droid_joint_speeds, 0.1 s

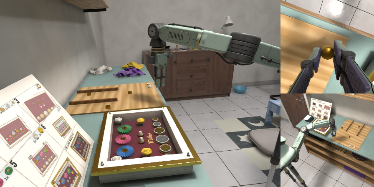R joints -17 107 86 71 -104 -99 -74, 798 -203 113, 1 0 -100, -33 95 0, 23. Torso joints 571. Base. Camera 956 656 383, -7 -93 -35, -99 9 -5

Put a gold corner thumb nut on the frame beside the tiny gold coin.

[-0.22, 0.13, 0.14, 0.10, -0.18, 0.12, -0.60, 1.00, -0.002, 0.000, 0.000, 0.00]
